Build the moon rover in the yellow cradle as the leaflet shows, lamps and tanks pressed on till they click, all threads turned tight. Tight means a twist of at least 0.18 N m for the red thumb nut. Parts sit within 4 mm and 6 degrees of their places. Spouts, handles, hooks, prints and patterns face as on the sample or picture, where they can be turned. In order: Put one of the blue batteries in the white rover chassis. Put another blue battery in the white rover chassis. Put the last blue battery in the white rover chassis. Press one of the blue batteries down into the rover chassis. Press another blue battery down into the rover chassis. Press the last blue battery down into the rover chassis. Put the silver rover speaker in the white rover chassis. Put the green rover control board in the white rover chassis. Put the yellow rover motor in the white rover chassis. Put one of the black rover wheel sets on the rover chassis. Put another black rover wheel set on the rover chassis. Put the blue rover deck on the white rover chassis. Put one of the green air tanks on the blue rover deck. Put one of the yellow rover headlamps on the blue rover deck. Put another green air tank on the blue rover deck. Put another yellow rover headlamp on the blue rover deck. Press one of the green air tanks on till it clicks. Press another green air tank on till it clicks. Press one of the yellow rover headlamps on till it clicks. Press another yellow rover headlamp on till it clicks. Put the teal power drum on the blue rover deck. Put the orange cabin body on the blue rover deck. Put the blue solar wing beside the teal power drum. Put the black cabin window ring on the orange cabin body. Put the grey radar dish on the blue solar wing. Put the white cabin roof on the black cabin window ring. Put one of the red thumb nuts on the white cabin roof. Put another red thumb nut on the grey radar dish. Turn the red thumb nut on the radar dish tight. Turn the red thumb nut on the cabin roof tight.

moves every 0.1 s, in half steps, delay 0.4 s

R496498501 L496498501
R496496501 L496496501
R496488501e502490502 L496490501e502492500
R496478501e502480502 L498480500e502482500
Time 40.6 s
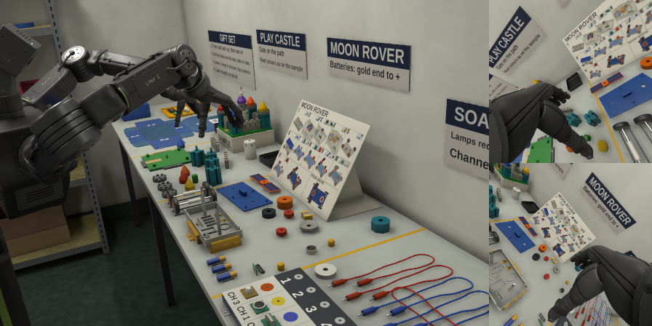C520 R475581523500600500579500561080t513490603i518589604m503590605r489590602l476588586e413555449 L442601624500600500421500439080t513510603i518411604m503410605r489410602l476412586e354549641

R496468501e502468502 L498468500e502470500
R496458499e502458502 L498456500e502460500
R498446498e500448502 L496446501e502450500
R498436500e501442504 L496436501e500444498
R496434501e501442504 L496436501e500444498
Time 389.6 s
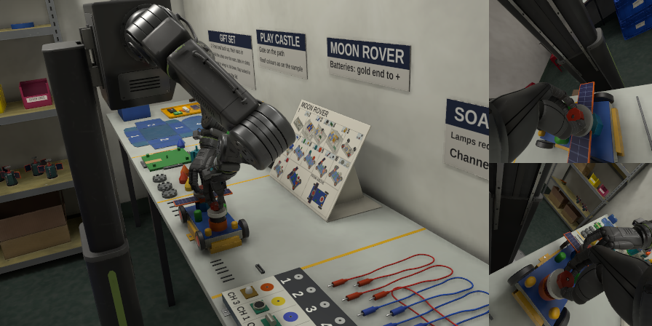C520 R465637537500600499459501591021t508522604i520556605m505556605r492533551l482533545e494568450 L453638568501600500565499576020t519478604i521444605m503445605r492466548l482467544e455554644

R498496498502632498500t516531487m498486494r499501499l500501499 Lt492469486m501515493r500499499l500499499
R498496498500618498500t518531487
R498498498500590498500 Lt490470486i499516494
R498498498500556498500t520532486r500501499
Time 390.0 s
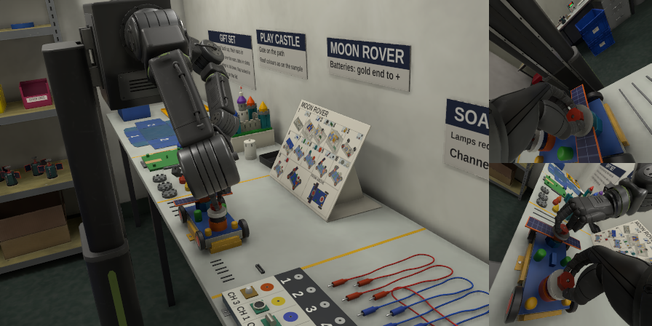C520 R465637537499600500534501594020t504522603i520554604m507556605r492533549l482534544e468577442 L453638568500600500580500560020t518478604i519444605m503445605r491465547l482466543e460553640

hold
Rt521532485i497486495r500501499 Lt489469486i498515495r500499500
hold
hold
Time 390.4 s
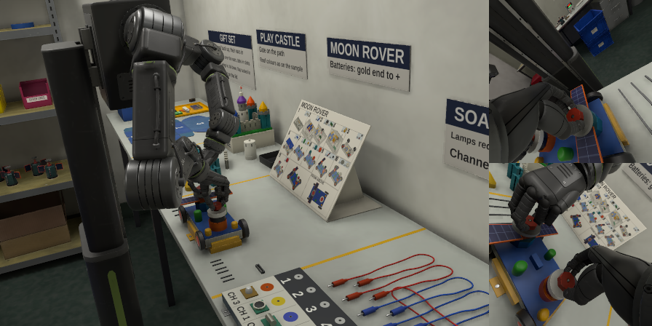C520 R465637537499600501578500563020t504522603i520555605m505556605r491534548l482535543e447583447 L453638568500600500580500560020t518478604i520444605m504445605r492464547l482465542e460553640

R498496498498488500500t517525491i498489496m499488495r500501500 L498498498500488500500t494476491i498512496m501512495
R498496498498476500500t507508499i499496499m500496499r500501500 L498498498500474500500t496492498i499504499m501504499
R498498498500468500500t500499500i500501500m500501500r500499500 L498498498500468500500t500501500i500499500m500499500
R498498500500472500500t499499500r500499500 L498498498500470500500t500501500i500499500
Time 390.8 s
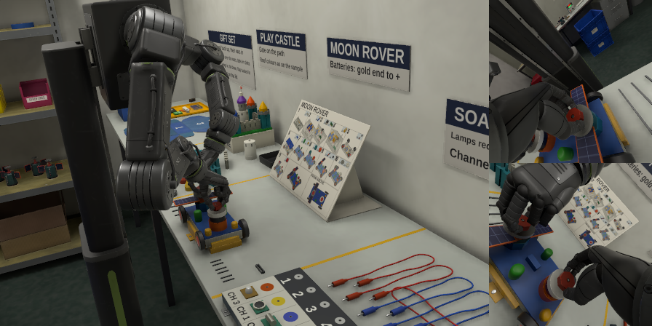C520 R465637537500600501580500560020t504523603i520555605m505556605r492535547l482535543e445583447 L453638568500600500580500560020t518478604i520444605m504445605r492464547l482465542e460553640

R498498500500480500500t499499500i500501500m500502500 L498498498500480500500t500501500i500498500m499499500
Rt500498500i500502500m500502500 Lt500501500i500498500m500498500
Rt502494500i500506500m500505500r500500501l500499501 L498500500t499505500i500494500m500494500r500501501l500500501
Rt506494500i499506500r500498502 L498500500t497505500i500495500m501495500r500502503l500501503
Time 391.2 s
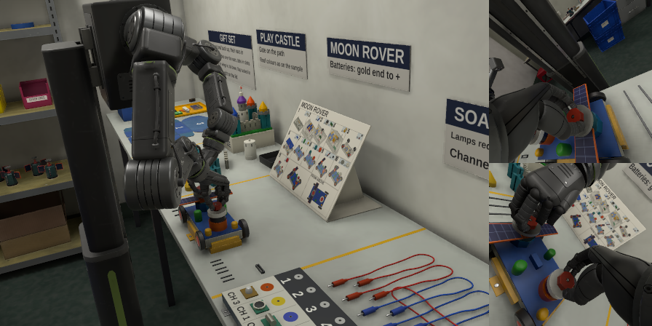C520 R465637537500600500570500572024t504521603i521557605m505558605r492535547l482535543e450582445 L453637568500600500570500572025t518480605i520442605m504443606r492464547l482465542e457554643

R498500498t506496501i499503500r500499505l500499504 Lt496503500i500497500r500503504l500502505
Rt505499501r500500504l500499503 Lm501499500r500501505l500501503
Rt503501501r500500503 Lt498499500
R498500498500498500500t502501500r500501503l501499503 L498500500500498500500r500500502l501500501
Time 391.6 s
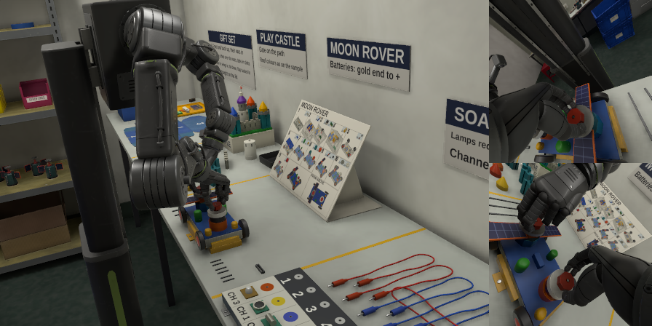C520 R465637537500600500566500575034t506516604i521562605m505562605r492534548l482534543e452581445 L453637568500600500567500575034t517484605i521437605m504438606r492465548l482465543e456554644

R498500498500486498500t502501500i500501500 L498498500500484500500t499499500i499500500r500500502
R498500500500472498500r500500502e543488492 L498498500500468500500t499500500l500500501e478496517
R498498500500468500500l500500501 L498498498500450500500m501500500r500500502l500500501
R500498500500470500500r500500501l500500501 L498500500500436498500l500500501
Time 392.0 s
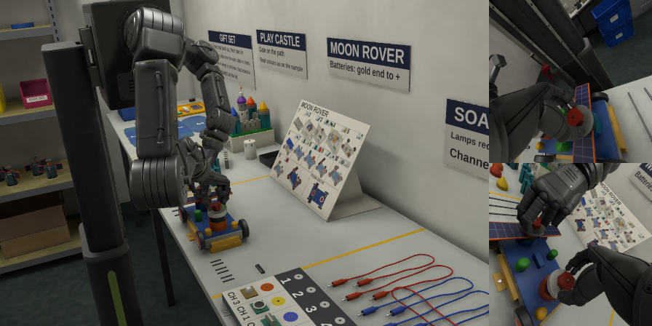C520 R465637537500600500566500575035t511515605i520562605m505563605r492534553l482533547e452581444 L453637568500600500566500575035t514485605i521437605m505437606r492466553l482467547e456554644

R498498500500474500500r500500501 L498500500500420498500l500500501
R498498500500474500500t500503500i500498500m500497500 L498500498498408498500l500500501
R498500500500468500500t500508500i500492500m500492500 L496498499498408500500l500500501
R498500498500464500500t500503500i500496500m500497500 L496498499498416500500t500497500i500503500m500504500l501500501
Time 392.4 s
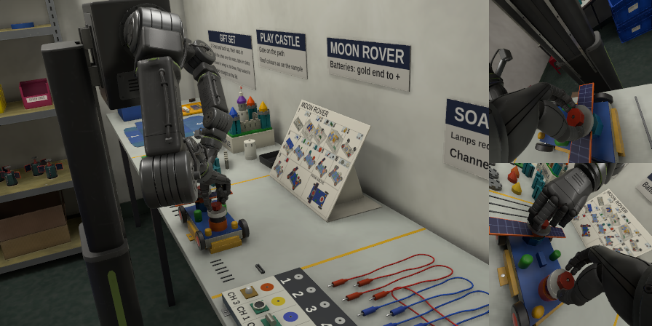C520 R465637537500600500554500584035t512515604i520563605m505563605r492534555l482533549e459579443 L453637568500600501546500589035t513485605i520437605m505437606r492466555l482467548e451554647

R500500498500472500500t501509498i500496499m500496498r500500499 L498498500500428500500t500491500i500508500m500506500
Rt501519494i499494498m500493496r500500497l500500498 L500500502500442498500t500495500i500510500m500506500
Rt501522493i499491498m500490497 L498500502500462498500t500500499i500505500m500506500
Rm500491497l501500498 L498500500500484498500t500497499i500501499m500502499
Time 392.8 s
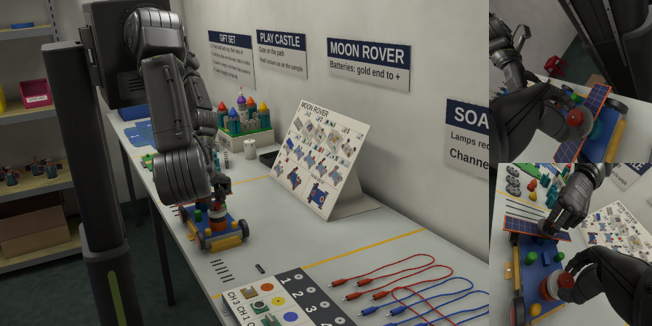C520 R465637537501600500538500592027t513519605i520558605m505559606r492534555l482533550e465577442 L453637568499600500498500600033t513484605i520437605m506438606r492466555l482467549e433560653

Rt501521494i499490498m500489497r500500498l501501498 L498500500502514498500t502484496i499506498m499507497r500500499l500500499
Rt501520494i498489497r500500498 L500500500500544500500t503472491i498511496m499512494r500500497l500500498
Rr500500498l500500498 L500500500500570500500t504470490i498513496m499514494
L500500500500588500500t503469488i498514496m500515494l500500498
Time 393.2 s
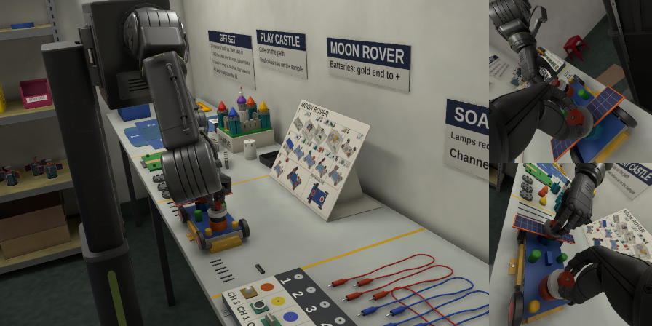C520 R465637537500600500532500595024t513522604i520559605m505559605r492534553l482533548e467576442 L453637568500600499472500596026t512482604i520443606m506443606r492466555l482467550e421564653

Rt501521493r500500498l500500498 L500500500502598500500t501468487i499515495m500515494r500500498l500500498e643446468
L500500500502602500500t497469487m500513494r500500498e618466460
L498498500500594500500t493470487r500500498l501499498
Rt501524491i499489497m500488496r500501498l500501499 L496498501500580502500t489471488i498517494r500500498
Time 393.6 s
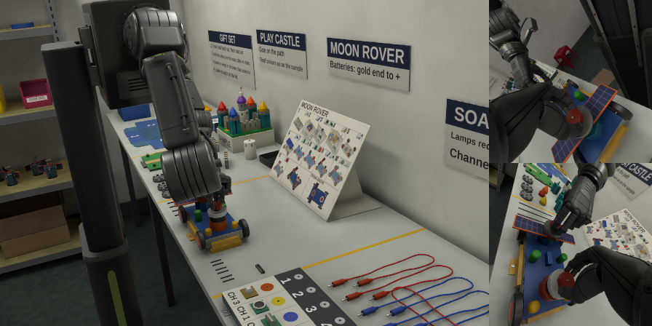C520 R465637537500600500532500595024t513521604i519558605m505558605r492534551l483533546e467576442 L453637568500600499504501600021t518479604i519444605m505445605r492466552l482467547e436558653

Rt501527490i499487497m499487495 L496498501500554502500t486472488r500500498l500500498
Rt501530488i499485496m499485494l500501499 L496498501500530502500
Rt501526490i498487496m499487495r499501499 Lt484471487r500499498l500500498
Rt501528489i498486496m500486495l500501499 L496498503500506500500t483471487l500499499
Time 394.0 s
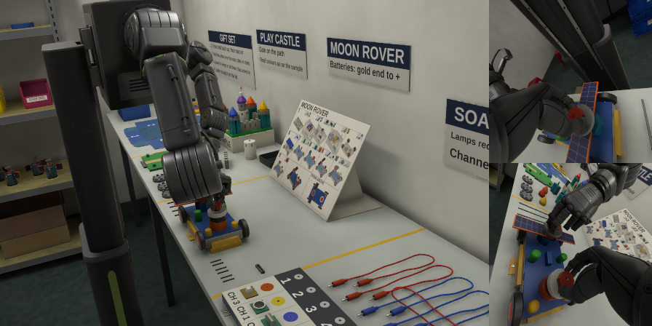C520 R465637537500600500532500595024t514522604i520558605m505558605r492534549l482534544e467577442 L453638568501600500554500584019t525476603i520443605m504446604r492466550l483466545e452554646

Rt501529488i497485495m500486494
Rr500501499 Lt482471487r499499499
Rt500515495i499492498m501493497 L496498501500496500500t491485496i499509498m501506498
Rt501500500i501500500m501500500r500499500 L496498501500482500500t501500500i500501500m500501500r500501500
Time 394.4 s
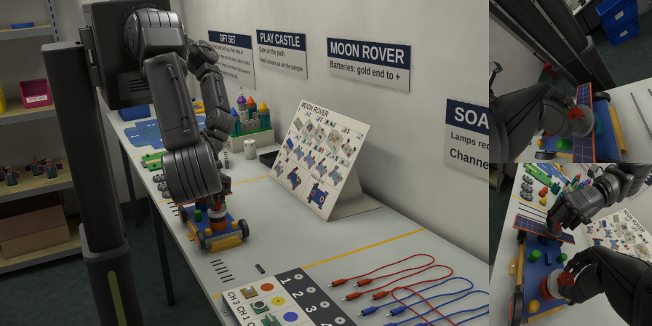C520 R465637537500600500532500595023t513522604i520558605m504558605r492535547l482535543e467577442 L453638568500600500564500577019t524476604i520443605m504446604r492466548l482466543e455554644

Rt500499500i500501500m500501500r500499501 L496498501500472500500t501501500i500499500m500499500r501501501
Rt500499500i500502500m499501500 L498500500500468500500t500501500i500498500m500498500
Rt499499500i500502500m499502500 L498500500500474500500t500501500i500498500m500498500
Rt499498500i500503500m500503500 L498500500500484500500t500502500i500497500m500497500
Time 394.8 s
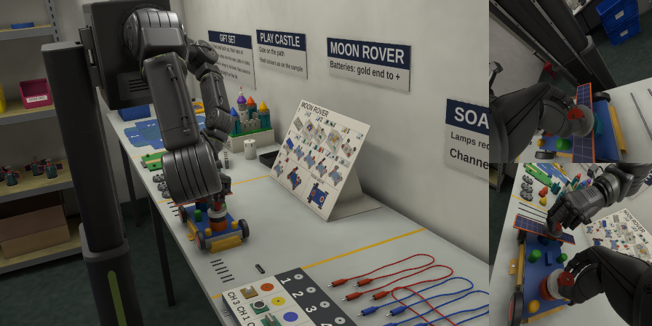C520 R465637537500600500532500595025t514521604i521558605m505558605r492536547l482535543e467577442 L453637568500600499561500579020t524477604i520443605m503446605r491465547l482465543e454554645

Rt499495500i499504500m501504500r500500502l500498502 Lt495506500i500495500m501493500r500500502l500501501
Rt499496500i499502500m501502500r500499503l500499502 Lt492505500i500497500r499499504l500500503
Rt499498500l500498505 Lt491504500m501496500r499500504l500501503
Rr500499505l500499503 Lt493501500m501499500l501502503
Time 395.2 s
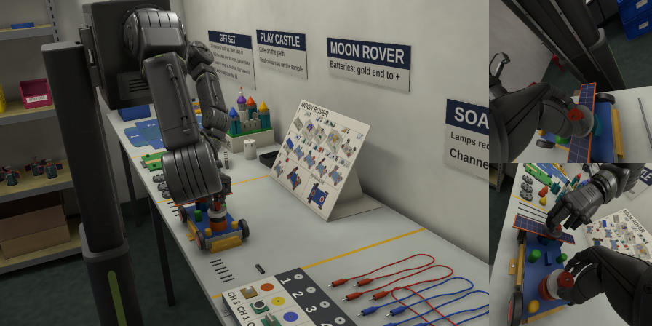C520 R465637537500600500532500595030t514519604i521561605m504561605r492535548l482535543e467577442 L453637568500600500548500588025t525479604i520440606m503443605r492466548l482465543e451554647

R498496500 L498496500r500500502l501502503
R505478495500496500500l501500501 L499480506500498500500r500500502
R518458487500494500500t500497500i500503500m501503500r500500502l501500501 L500462516500496500500t499500500
R548446469500486500500t500493500i500507500m501508500 L506448542500490500500r500500502l500500501
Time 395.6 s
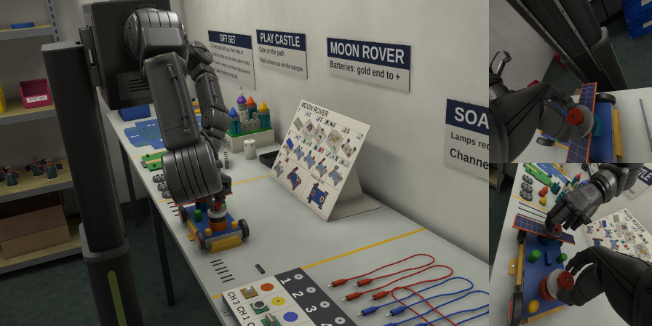C520 R465637537500600500532500595035t513515604i520563605m505563605r492534551l482533547e468577442 L453638568500600500547500588034t515484604i520437606m505437605r492466552l482467546e450554648

R578446453500480500500i500507500l500500501 L511442569500486500500t499503500i500497500m500497500
R603458439500474500500l500500502 L515446595500480500500t499508500i500492500m500492500l500500501
R614470432500470500500 L519454608500478500500e413436558
R617480427500470500500 L520464616500476500500l500499501e408444549
